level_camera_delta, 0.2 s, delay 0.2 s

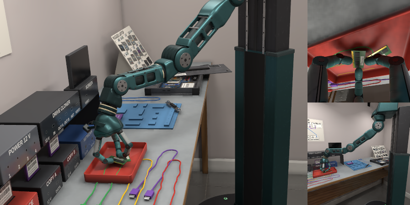R -150 581 1187, 23 97 -12, 85 -13 51, 25, tips 0 -26 138, 21 12 137, -11 7 132. Base. Camera 602, -2 31 95, 100 6 0

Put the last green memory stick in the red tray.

R500514500500500500485t500509494i491493494m500500500 B500500500
